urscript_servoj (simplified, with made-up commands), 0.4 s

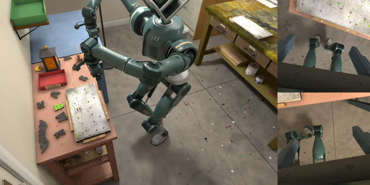R joints -25 135 29 117 -54 70 -138, 384 -260 275, 0 0 -100, 0 -100 0, 110. L joints 111 26 -95 83 -72 96 -122, 494 105 307, 0 0 -100, 0 -100 0, 110. Torso joints 359. Base. Camera 643 850 1027, -32 -59 -74, -89 46 1
right: servoj([-0.4299, 2.3635, 0.5111, 2.0397, -0.9409, 1.2257, -2.4109])
right: rq_move(0)
left: servoj([1.9374, 0.4517, -1.6567, 1.4543, -1.2528, 1.6830, -2.1343])
left: rq_move(0)
set_torso([0.359])
set_base([0.000, 0.000, 0.0000])

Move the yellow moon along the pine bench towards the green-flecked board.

right: servoj([-0.4283, 2.3621, 0.5105, 2.0412, -0.9413, 1.2257, -2.4106])
left: servoj([1.9381, 0.4516, -1.6565, 1.4554, -1.2523, 1.6835, -2.1332])
set_base([0.035, -0.051, 0.2216])
